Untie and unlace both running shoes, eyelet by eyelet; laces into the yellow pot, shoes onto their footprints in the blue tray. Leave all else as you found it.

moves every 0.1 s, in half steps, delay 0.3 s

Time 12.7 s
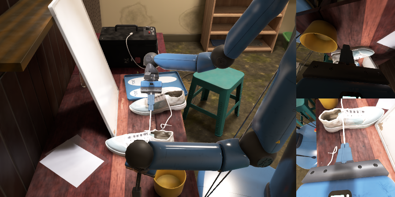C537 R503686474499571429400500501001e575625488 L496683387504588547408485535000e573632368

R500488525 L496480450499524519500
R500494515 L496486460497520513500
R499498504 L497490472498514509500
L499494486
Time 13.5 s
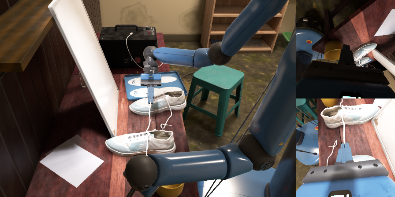C537 R502683482499571429400500501001e573623491 L494677369499589546427468560000e571632365

hold
hold
hold
hold
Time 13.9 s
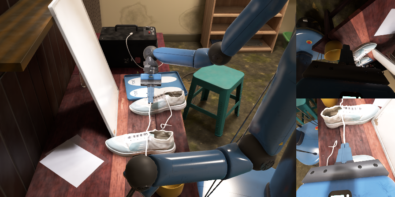C537 R502683482499571429400500501001e573623491 L494677369498589546427468561000e571632365

hold
hold
hold
hold
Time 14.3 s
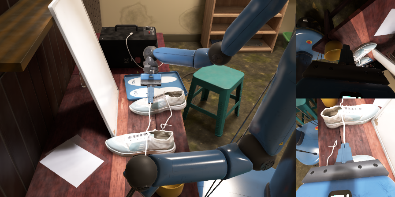C537 R502683482499571429400500501001e573623491 L494677369498589546427468560000e571632365

hold
hold
hold
hold
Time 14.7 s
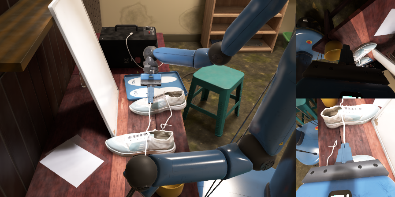C537 R502683482499571429400500501001e573623491 L494677369498589546427468560000e571632365

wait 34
R494506493502494501500 L503482503
R486514485505486505500 L506462507
R480522476508480508500 L506454509499498502500
R474530471511474512500 L506454509500496506500
R471532468514472513500 L506452509501496510500
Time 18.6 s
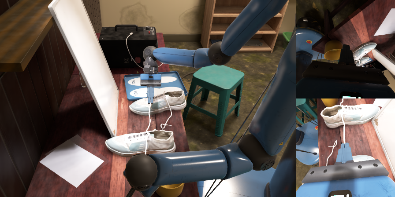C537 R501684481501572430400499497001e571622491 L495674370498589546427468560000e572632366

R469530469513472511500 L506452509499494513500
R469530469513472511500 L506452509499492513500
R469530469514472515500 L506452509501494512500
R474528471515476517500 L506456509501494512500
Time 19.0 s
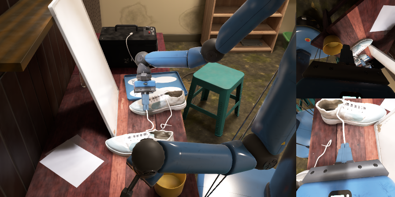C537 R495691474508578438403492477001e561617488 L496663372491589545428464559000e576633367

R477524475515482517500 L506464507501494510500
R481518480512488515500 L503478503501498506500
R486512487509492512500 L500494502
R494508493
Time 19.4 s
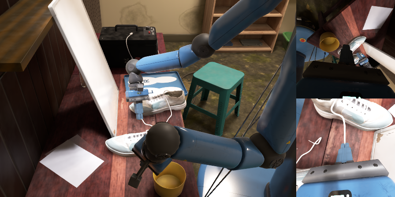C537 R489697467511585448411485457001e553612484 L497653374481588544428457555000e580633368

R498502499
hold
hold
hold
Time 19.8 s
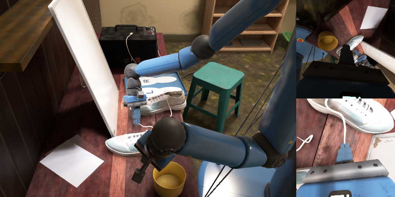C537 R487700465507588453415481451001e553612482 L498652374479587544429456554000e580633368

hold
hold
R502500500500500500528
hold
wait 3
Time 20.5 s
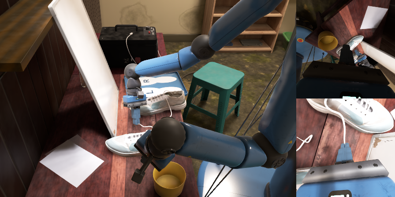C537 R487700465507588453414481452001e554613482 L498652374479587544429456554000e580633368

hold
hold
hold
R500496500503498503500
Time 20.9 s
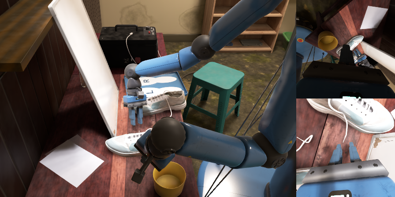C537 R487700465507588453414481452028e554613482 L498652374479587544429456554000e580633368

R505488497506492507500
R512478491511486510500
R518466489516482515500
R521460486517478518500
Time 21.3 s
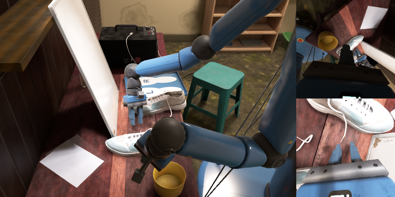C537 R487699465506589455416480449028e557615481 L497652374479587544429456554000e580633368

R521458486518478520500
R521460486519476520500
R523462486519476520500
R525464483519476520500
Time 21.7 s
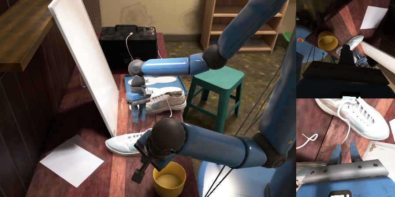C537 R491690462500595468428477434028e571624476 L498652374479587544429456554000e580633368

R528470481519476520500
R533476477519476520500
R537484476519476520500
R541490473519476520500
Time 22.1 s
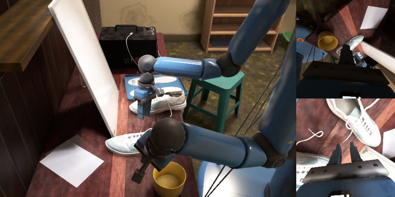C537 R497682458489598482445479419028e583629473 L498652374479587544429456554000e580633368

R545496472519478518500
R548500469519478518500
R548500469519476520500
R546504470519476520500
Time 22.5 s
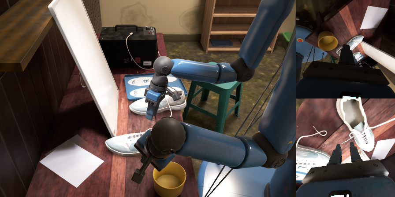C537 R505679453478597492462484409028e598632471 L498652374479587544429456554000e580633368

R542514469518476520500
R529530474515480517500
R499552488508490508500
R475566500
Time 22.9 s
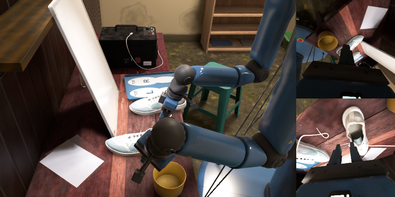C537 R515680446464593502481494402028e612633475 L498652374479587544429456554000e580633368

R472558503
R482538502
R494516500
hold
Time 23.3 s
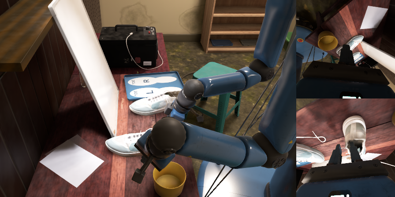C537 R514692444458591504488499401028e611633474 L498652374479587544429456554000e580633368

hold
hold
R500500500500500502471
hold
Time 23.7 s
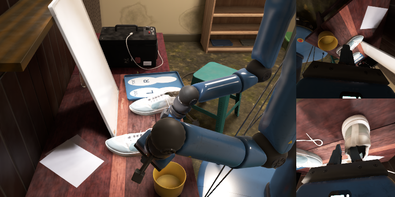C537 R513695444458591504488499401028e610633474 L498652374479587544429456554000e580633368

R500498500500500500500
hold
hold
hold
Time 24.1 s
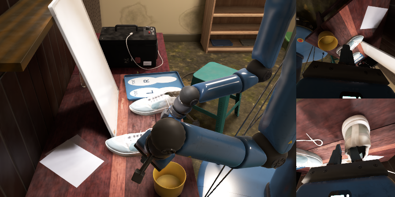C537 R513695444458591504488499401026e610633474 L498652374479587544429456554000e580633368

hold
hold
R503500495 L503498495500500502500
R513496486 L513494486499498504500
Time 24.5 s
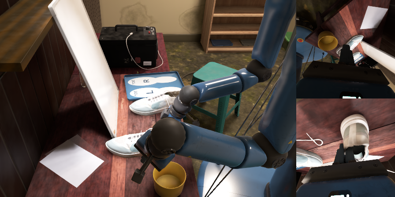C537 R513695444458591504488499401008e610633474 L498652374479587544429456554000e580633368

R519494479 L519494479500496506500
R521494476 L521496476
R519500477 L521502478499498502500
R516506482 L518508481
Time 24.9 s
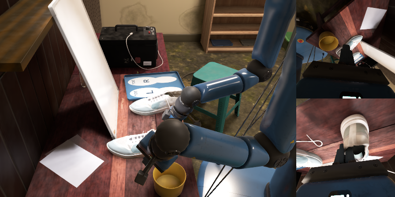C537 R516695441458591504488499401008e611633474 L500651371476587544429453553000e583633369

R511508487 L510504491
R509508494 L502482510499502504500
L495454530499502511500
R502508501 L491430546502502516500
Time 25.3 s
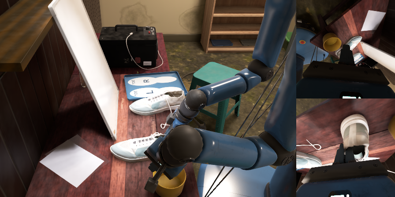C537 R518695437458590504488499401008e612633475 L504652368475587543429453553000e586633370

L489418556505504519500
L488420567506506517500
L487428578507508513500
L488436583509510510500
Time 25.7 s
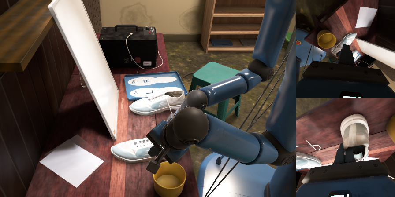C537 R519695437458590504488499401008e612633475 L502638377466583544436445554000e586633370

L488442590510512508500
L487450594509514504500
L487458596509516502500
L488466598506516500500
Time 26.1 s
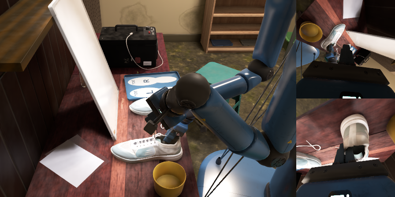C537 R519695437458590504488499401008e612633475 L500623395463577551445437555000e579633369

L488472600503514497500
L487480602501516496500
L487490604499516496500
L489498604497516495500
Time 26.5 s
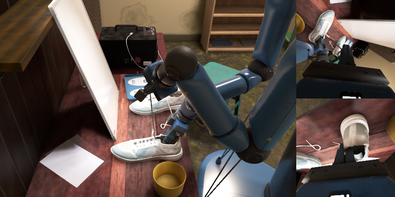C537 R519695437458590504488499401008e612633475 L497615417469575558451435558000e567631373

L489506602494516491500
L488512600491518490500
L490520599487518491500
L494528598485518489500
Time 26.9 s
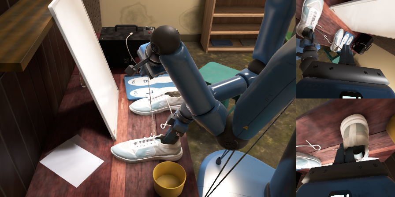C537 R519695437458590504488499401008e612633475 L494615443482579559457440567000e555627383

L497534596484518487500
L498540591483520488500
L498548589485518489500
L497556585493516496500
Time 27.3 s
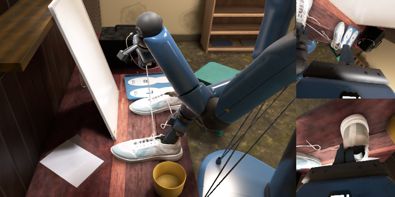C537 R519695437457590504488499401008e612633475 L494620462495585552462450578000e547621396

L498562581498514500500
L497568577500512500500
L497576571500512500500
L496580567499512502500
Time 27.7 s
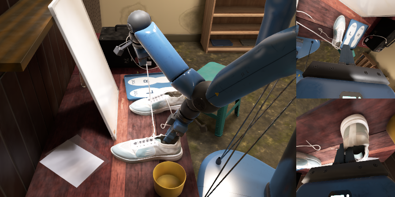C537 R519695437457590504488499401008e612633475 L494631481505589546470457585000e544615406

L497586561499512502500
L497590554500514500500
L499592546500512500500
L496586534500510502500
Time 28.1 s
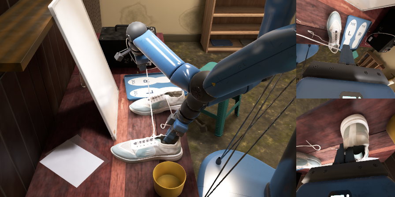C537 R519695437457590504488499401008e612633475 L493649497509589545479458588000e542610413

L496582526500510502500
L499580521505504511500
L500578516512498522500
L498564509514494523500
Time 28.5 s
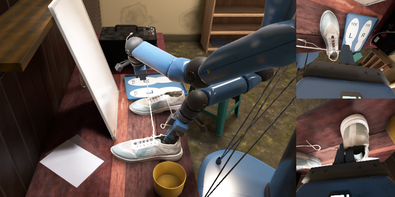C537 R519695437457590504488499401008e612633475 L493669507512589544487457589000e538601421

L497542505511494518500
L499524502505496511500
hold
hold
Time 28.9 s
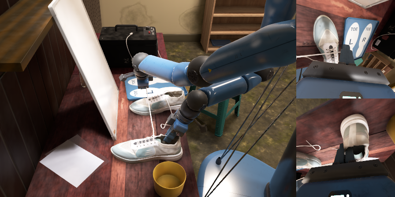C537 R519695437457590504488499401008e612633475 L493680509499586551491449585000e542605420

hold
hold
hold
hold
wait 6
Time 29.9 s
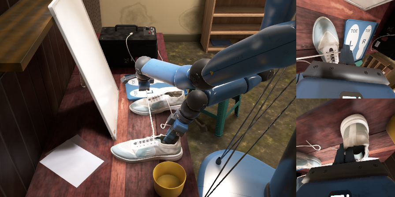C537 R519695437458590504488499401008e612633475 L493682509497586552491448585000e543606420

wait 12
L500500500500500500510
hold
hold
hold
hold
hold
L498492499
L495470497
L495456481499502496500
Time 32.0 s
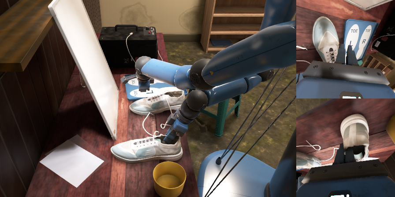C537 R519695437458590504488499401008e612633475 L493681509497586552491448585010e543606420

L501462446497504486500
L508476416495506481500
L510488402492506477500
L513496396492506475500
